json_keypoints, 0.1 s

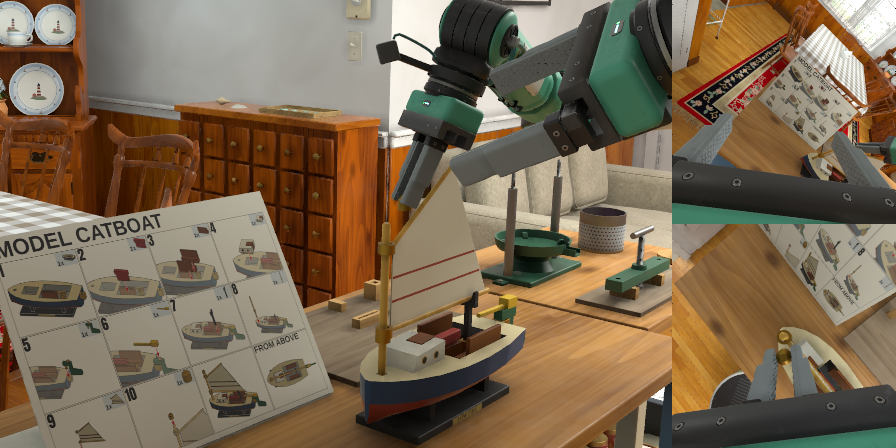R 571 -108 308, 35 20 -92, 51 -86 0, 16. L 466 319 450, 83 -36 -43, -17 -89 42, 110. Camera 450 995 527, 18 -96 -23, -98 -19 2
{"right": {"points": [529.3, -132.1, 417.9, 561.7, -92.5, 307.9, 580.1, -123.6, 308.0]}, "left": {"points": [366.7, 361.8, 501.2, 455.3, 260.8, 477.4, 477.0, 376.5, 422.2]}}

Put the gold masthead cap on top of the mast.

{"right": {"points": [538.9, -126.4, 414.1, 575.4, -93.7, 304.1, 585.6, -110.9, 304.2]}, "left": {"points": [367.0, 361.7, 501.1, 455.5, 260.6, 477.3, 477.3, 376.2, 422.1]}}
